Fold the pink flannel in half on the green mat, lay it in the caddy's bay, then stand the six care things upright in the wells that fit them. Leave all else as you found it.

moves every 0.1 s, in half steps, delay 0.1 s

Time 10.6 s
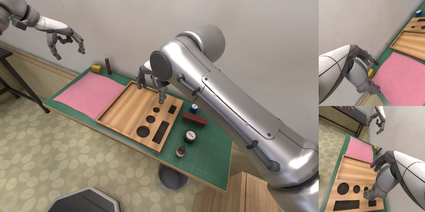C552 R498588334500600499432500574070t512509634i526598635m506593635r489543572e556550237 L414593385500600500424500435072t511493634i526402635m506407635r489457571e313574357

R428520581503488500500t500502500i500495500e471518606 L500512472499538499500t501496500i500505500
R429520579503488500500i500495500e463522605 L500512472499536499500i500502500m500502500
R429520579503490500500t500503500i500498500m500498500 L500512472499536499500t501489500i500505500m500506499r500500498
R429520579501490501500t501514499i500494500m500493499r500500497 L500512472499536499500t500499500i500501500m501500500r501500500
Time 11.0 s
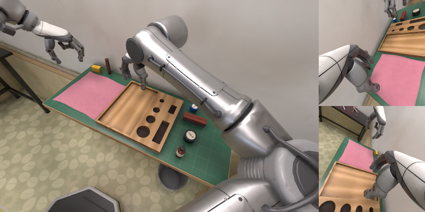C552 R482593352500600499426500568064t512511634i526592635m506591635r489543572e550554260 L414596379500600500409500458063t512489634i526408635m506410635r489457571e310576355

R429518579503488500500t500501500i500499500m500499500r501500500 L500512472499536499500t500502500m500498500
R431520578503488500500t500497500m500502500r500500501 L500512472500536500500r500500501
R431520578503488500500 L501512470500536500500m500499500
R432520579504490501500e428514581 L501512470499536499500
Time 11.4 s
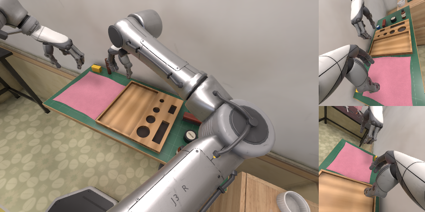C552 R467597369500600499421500561060t512513634i526590635m506589635r489543571e538559281 L415599374501600500401501484063t512488634i526410635m507409635r490457571e308577354

R431520581504490501500 L503512472499536499500
R431518581503488500500 L503510472499536499500
R431520578503488500500 L501510470500536500500
R434520575503490500500 L501512470500536500500
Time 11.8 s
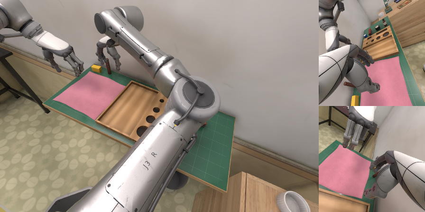C552 R452602387499600499416500554063t512512634i526591635m506590635r489543572e521561298 L415602368502600500401502511063t512489634i526410635m507409635r489457571e309580354

R439518569503492500500 L504512470500536500500
R452512557504492501500 L504512470500534500500
R466508540504494501500 L503510472500532500500
R484504518e459496518 L503506477500526500500
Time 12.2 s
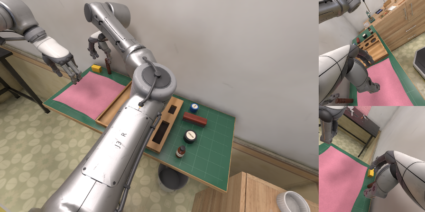C552 R440606401499600499412499548063t512512634i526591635m506590635r489543572e500564311 L415605362502600500407502537063t512489634i526410635m507409635r489457571e312582355

L501504484499518501500
L503502489499510501500
hold
hold
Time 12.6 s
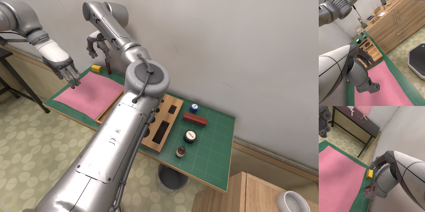C552 R438606403499600500412499547063t512512634i526591635m506590635r489543572e495563312 L415606360501600499412501548063t512489634i526410635m507409635r489457571e314583356

L499498499
hold
hold
R504496496
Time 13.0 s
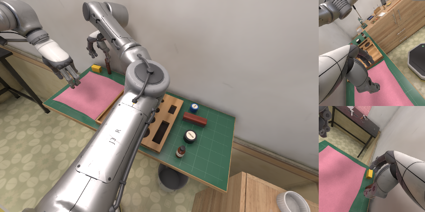C552 R438606403499600500412499547063t512512634i526591635m506590635r489543572e496563312 L415606360501600499412501547063t512489634i526410635m507409635r489457571e314583356

R506496494 L503496494
hold
hold
hold
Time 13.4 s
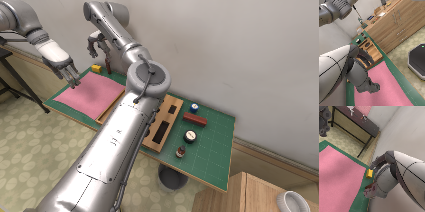C552 R439606403499600500412499547063t512512634i526591635m506590635r489543572e496563312 L415606360501600499412501547063t512489634i526410635m507409635r489457571e314583356

R497520494 L500520497
R496544493500498500500 L499544496500498500500
R493568493 L499568496
R491582492500498500500 L497584494501496499500
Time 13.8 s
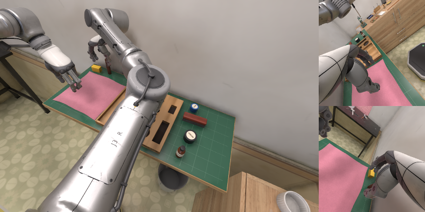C552 R438613402499600500412499547063t512511634i526591635m506590635r489543572e496566312 L415612359501600499412501547063t512489634i526410635m507409635r489457571e313585355

R487588490500496500500 L497590494
R490586490e484546501 L497588494501498499500
R494574492 L499576493500498500500
R497558494 L500558494
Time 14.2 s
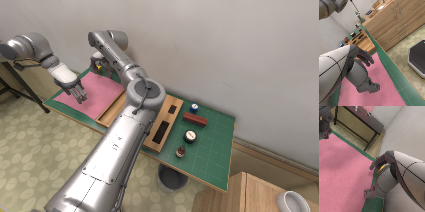C552 R436632401499600500411499545063t512511634i526591635m506590635r489543572e495576312 L414632359502600499411502545063t512489634i526410635m507409635r489457571e310596351

R499538496 L501538496
R501524496 L500524497
R503514497 L500516497
R501510496 L501512499
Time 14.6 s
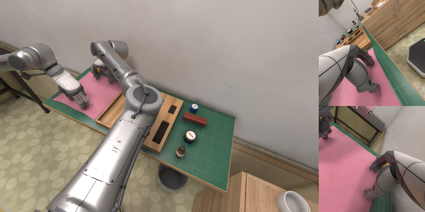C552 R436640401499600500411499545063t512511634i526591635m506590635r489543572e493582311 L414640359502600499411502545063t512489634i526410635m507409635r489457571e310601349

R500506497 L501508499
hold
Rm501501500
hold
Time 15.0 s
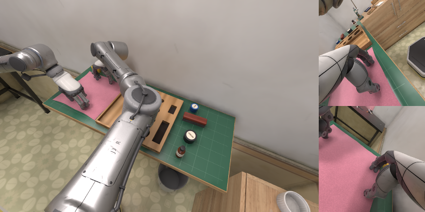C552 R436640401499600500411499545063t512511634i526591635m506590635r489543572e493582312 L414640359501600500410501545063t512489634i526410635m507410635r489457571e310601349

Rt500502500i500498500m501499501 Lt500498500i500502500m500501500
Rt501505500i500495500m500496501 Lt501494500i500505500m500505500
R501506496
Ri500495500m500495500 Li500505500m500505500
Ri500495500 Lt500499500i500505500m500505500
Ri500495500m500499500 Lm500505500
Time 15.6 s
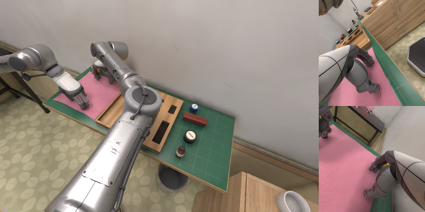C552 R436640401499600501411499545060t512512634i526586635m507590635r489543572e493583311 L414640359501600500410501544061t512489634i526411635m507413635r489457571e310602349

Rt501505500i500495500 Li500505500m500505500
Ri500495500 Li500505500m500505500
Rt501505500i500495500 Li500505500m500505500
Ri500494500 Li500505500m500501500
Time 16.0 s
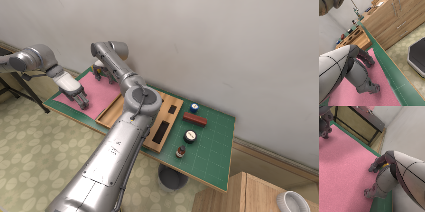C552 R436640401499600501411499545056t512512634i526581636m507589635r489543572e493583311 L415640358502600499410502544060t512490634i526414636m507415636r489457571e310602349

Li500505500
Rt501506500i500498499 Li500505500
hold
Li499501500m500501500
Lt501490500i499504499m500504499r500500499
Rt501505500i500501500 Lt501482499i499508499m499508498r500500497
Lt502477497i499511498m499511497
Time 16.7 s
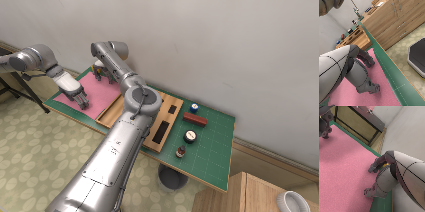C552 R436640401499600500411499545054t513514634i526578635m507590635r489543572e493583311 L415640359502600499410502544059t512490634i526414636m507415635r489457571e310602348

Rt500501500 Lt502477497i499511498m500508498r500500497
Rt501509499i500497500m500496500r500500499 Lt501479497i499511499m500507499r500500497
Rt501517498i499493499m500493499r500500497 Lt500487498i499511499m500506500r500500497
Rt502523496i499491498m500490498 Lt499492499i499511499m500507500r500500497
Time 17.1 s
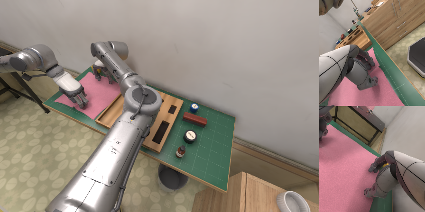C552 R436640401499600500411499545054t513514634i526578635m507589635r489543572e493582311 L415640359502600499411502545028t516468631i525422634m507427633r489456567e310602349

Rt501521497i499492499m500488498r500500497 Lt499493499i499512499m500506500r500499497
Rt501520497i500493499m500491499r500500497 Lt499494499i499513498m500506499r500499497
R499498499500500500500t501515497i500494499m500493499r500500497 L499500499500500500500t498510504i501497501m500497503r500500507
Rt500512497i500493499m500494499r500500497 Lt498508504m500499503r500501508
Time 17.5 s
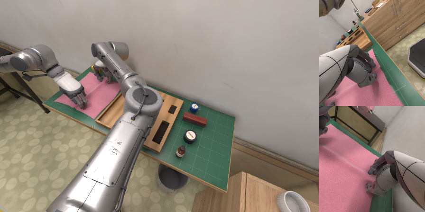C552 R436641401499600500411499545025t516531632i525568634m507578633r489544568e493583311 L415640358503600499411503545013t517459630i525426635m506435633r489456563e310602348

Rt499508498i499494499m500494499r500501497 Lt499505503m500501502
Rt499505499i500495500m500495500r500501497 L500500497t500500501m500504500
Rt499504500i500495500m500495500r500501497 Lt500499501m500506500
R501498496t499507498i500494499m500494499r500501497 Lt500498501i500498500m500505500
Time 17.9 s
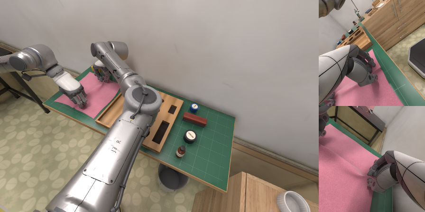C552 R436641401500600500411500545006t518543630i524561632m507570632r489544564e493582311 L415640359503600499411503545018t516463634i526423636m506434635r489457571e310602348

Rt500509498i499493499m500494499 Lm500505500
Rt500510497i499492498m500494499r500501498 Lt501496500m500506500
Rt500510497i498491498r500501499 Lt501495500m500505500
Rt500512496i498490497m500496500 Lm500505500
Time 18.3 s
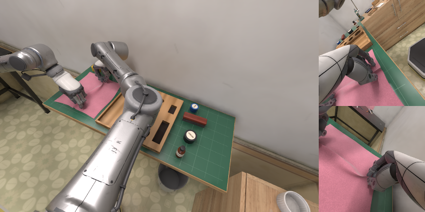C552 R436640401500600500411500545000t518545630i525559634m507563632r489546561e493582311 L415640359503600499411503545015t516462635i526422636m507441636r489457571e310602348

Rt500513495i498489496m499496499r500501500 Lt501494500m500506500
Rt501514495i498488496 Lt501493499m500506499
Rt501514495m500497499 Lt501492499
Rt501514495 Lt502491499
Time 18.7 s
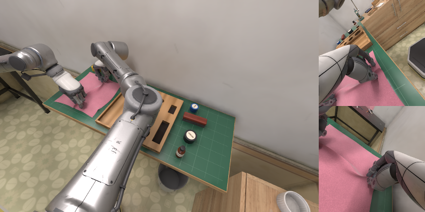C552 R436640401500600500411500545000t518545631i525559635m506560631r489547560e493582311 L415640359502600499411503545011t517461636i526421636m507445637r489457571e310602349

Rt501515494i497487495m500496499 Lt501490497i500504499m500505497
Rt501515494i497486495 Lt503478492i499510498m499511494r500500497
Rt501516494 Lt504468486i498515497m498517491
Rt501516494m500496499 Lt504465484i498513497m497518490r500500497
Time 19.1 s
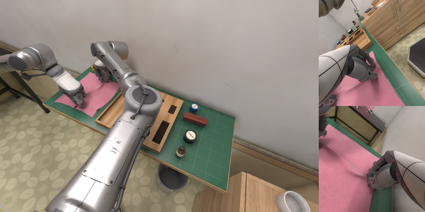C552 R436640401499600500411499545000t518545632i525558635m506559632r489547560e493582311 L415640359502600499411502545008t517459636i525426635m508445637r489457571e310602349

Rt501517494i497486495 Lt504467485r500500497
Rt501517493i497485494m500495498 Lt504468485r500500497
Rt501517493 Lt504468485r500500497
Rt501518492i496484494m499494497 Lt504468485r500499497
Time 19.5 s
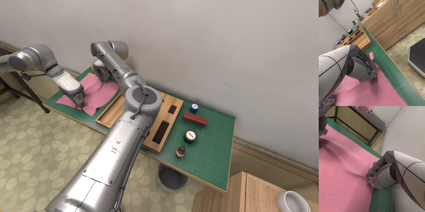C552 R436640401499600500411499545000t518546632i526558636m507558633r489547560e493582311 L415640359503600499411503545000t517456635i524435633m507446636r489457566e310602348

Rt501518493m499494498 Lt504468485r500499497
R503500497t501516493i496486495m500495498 Lt504468485r500499497
R504494496501500501500t500507497i499495497m501502500r500498503 Lt504468485
R504490496t498491500i500508499m501511502r500497507 Lt504468485r500499498
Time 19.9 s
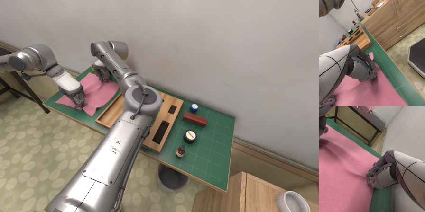C552 R436640401499600500411499545000t518546633i525557636m506557633r489547560e493582311 L415640359503600499411503545000t517456635i524435633m507446636r489455562e310602348

R501488499t497483501i500516499m500516502r500499506 Lt504468485
R497488500t497480502i500516499m500513502r500498507 Lt504468485r500498499
R493490501t498488501i500510500r500499505 Lt504468485
R493494501t499496501 Lt504468485i500504499
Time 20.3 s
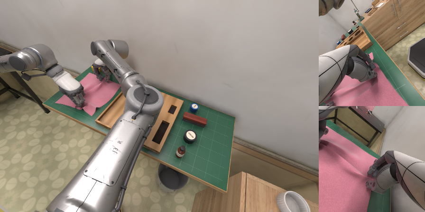C552 R436638401499600500411499545024t515531634i525571635m507572635r489544567e494582311 L415640359503600499411503545000t517456635i524435633m507446636r489454560e310602348

R493496501r500500502 Lt504468485
R492496500 Lt504468485
Lt504468485
R499498499 Lt504468485
